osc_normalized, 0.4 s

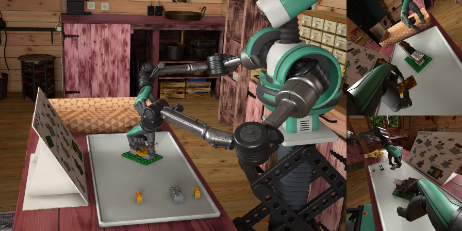R 486 -194 132, -48 38 -79, 64 77 -2, 17, tips 15 24 125, 16 70 126, 6 43 74, -10 40 66, -21 39 60. L 527 66 89, -7 -6 -100, -55 83 -1, 16, tips 17 -25 107, 17 -67 108, 6 -44 63, -10 -42 57, -22 -42 51. Base. Camera 556 1507 711, -8 -95 -32, -100 7 4

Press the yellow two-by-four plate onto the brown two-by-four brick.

[0.000, 0.000, 0.000, 0.000, 0.000, 0.000, 0.64, 0.000, 0.000, 0.000, 0.000, 0.000, 0.000, 0.000, 0.000, 0.000, 0.000, 0.000, 0.000, 0.000, 0.000, 0.000, 0.105, -0.528, 0.160, -0.004, 0.010, 0.206, 0.98, 0.000, 0.000, 0.000, 0.000, 0.000, 0.000, 0.000, 0.000, 0.000, -0.006, -0.004, -0.005, 0.000, 0.000, 0.000, 0.000, 0.000, 0.000]
